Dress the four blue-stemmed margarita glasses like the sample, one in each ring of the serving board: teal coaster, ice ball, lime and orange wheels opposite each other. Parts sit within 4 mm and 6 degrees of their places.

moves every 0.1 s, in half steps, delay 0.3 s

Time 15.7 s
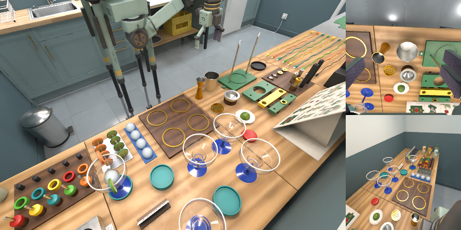C549 R535590439500600500580500560120e516559522

hold
R492490506500504500500
R479474515500508500500e496500508
R456458532500514500500e491502522
R434454549500518500500
R421460562500520500500
R413468566500520500500
R413480566502516502500e469502556
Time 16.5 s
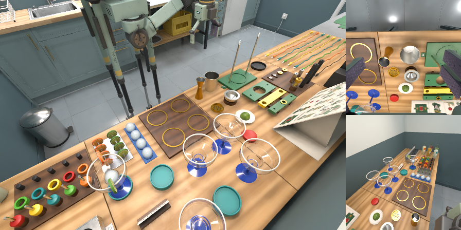C549 R531585442500600500583500555120e515559524

R411488569502514502500e467504556
R421492560502512502500e470506548
R438496547502510502500e474504537
R461500530e481502525
R481502513
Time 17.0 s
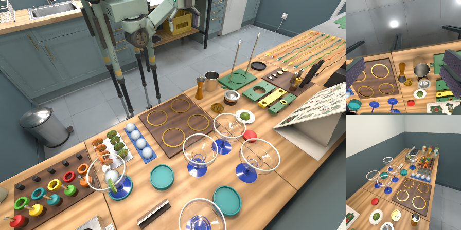C549 R506577460501600499591499540120e508559539

hold
R500500500
R502500500500500502500
hold
R500500500
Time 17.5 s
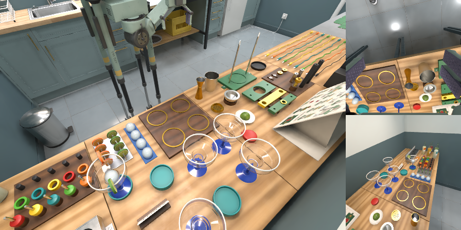C549 R499577465501600500593499537120e503560544

B501498501
B503494502
B505490503
B506486504
B508482505
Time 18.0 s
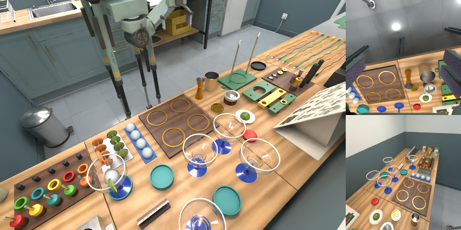C549 R499577465500600500593500538120e504560544

B510478506
B512475507
B513472509
B514469510
B515466510
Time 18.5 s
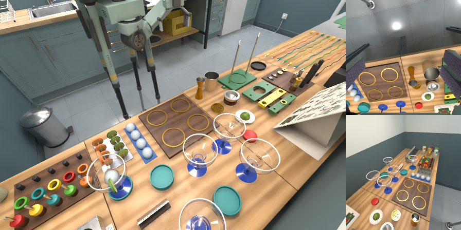C549 R496577458500600500592500539120e499560538

B516464510
B518461512
B519459513
B520457513
B520457513
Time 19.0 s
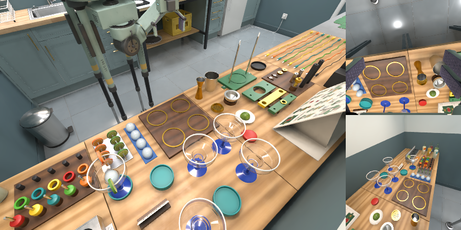C549 R490577445500600500591500542120e490560525

B521455513
B522454514
B521455514
B521455514
B521455513
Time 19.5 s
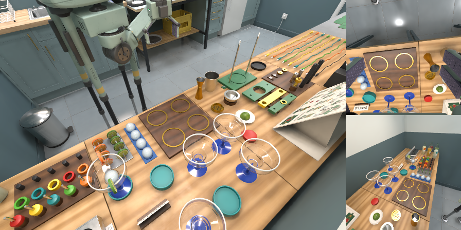C549 R482577426500600500588500547120e479560507

B521455513
B520456513
B519458513
B519460512
B518461512
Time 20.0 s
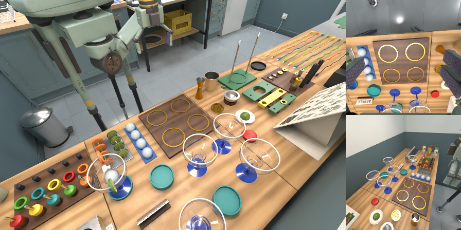C549 R475577406500600500586500551120e469560487

B517463511
B515467510
B514469509
B513472508
B512476507
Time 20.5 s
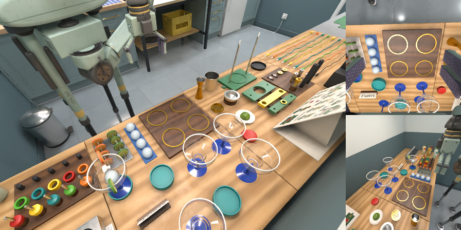C549 R470577390500600500584500555120e460560469

B510480506
B507483506
B506486505
B504491503
B503495501
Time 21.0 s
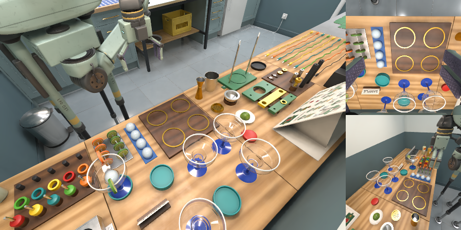C549 R468577379500600500582500557120e455560457

hold
hold
hold
R503514480500498500483
R508528458500496500500
R515546433500494500500
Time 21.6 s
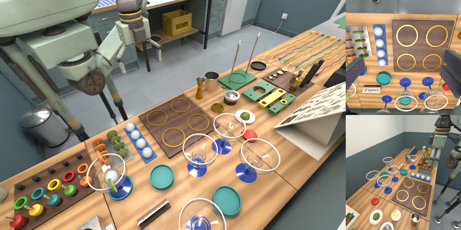C549 R467577376500600500582500558120e453560454

R518558417500492500500e549492449
R517564407500490500500e559496439
R517564405498490498500e563504433
R517562405498490498500
R517562407498490500500
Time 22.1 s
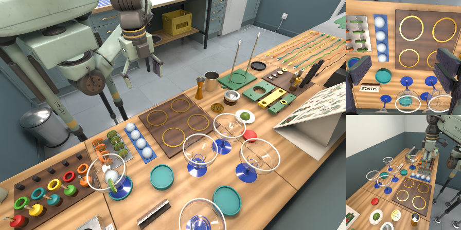C549 R470586364500600501579500561103e460558446

R519564407498490500500
R519564409498490498500e556526421
R519566407498490498500e558536413
R519568407498492498500
R518568411498492498500
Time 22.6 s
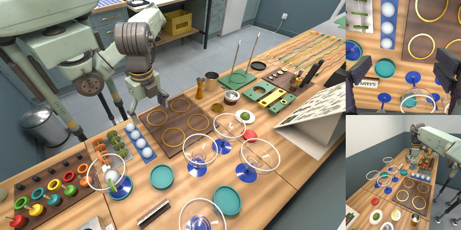C549 R475603339499600501573500568103e475558428

R516572413498490498500
R516578419498490498500
R516582425498492500500
R511572445
R506556468498498498500
